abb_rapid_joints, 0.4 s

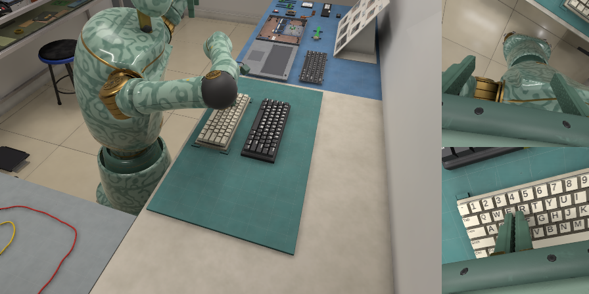R joints 129 21 -94 123 -122 108 -97, 456 -52 51, 26 -7 -96, -27 -96 0, 3. L joints 156 43 -69 118 -89 146 -144, 300 176 292, 0 0 -100, 0 -100 0, 110. Torso joints 131. Base. Camera 479 -935 697, -5 71 -70, 100 7 0
T_ROB_R: MoveAbsJ [128.9,20.7,-94.5,123.2,-122.4,108.2,-97.4], vmax, fine, tool0;
T_ROB_R: g_MoveTo 3.0;
T_ROB_L: MoveAbsJ [156.1,43.1,-69.4,118.4,-89.0,145.5,-143.5], vmax, fine, tool0;
T_ROB_L: g_MoveTo 110.0;
Set_torso [131.2];
Set_base [0.0,0.0,0.0];

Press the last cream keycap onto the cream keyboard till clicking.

T_ROB_R: MoveAbsJ [133.6,23.9,-90.4,125.0,-117.6,112.1,-100.8], vmax, fine, tool0;
T_ROB_R: g_MoveTo 54.9;
T_ROB_L: MoveAbsJ [156.4,43.0,-69.3,118.2,-89.0,145.8,-143.7], vmax, fine, tool0;
Set_torso [130.3];
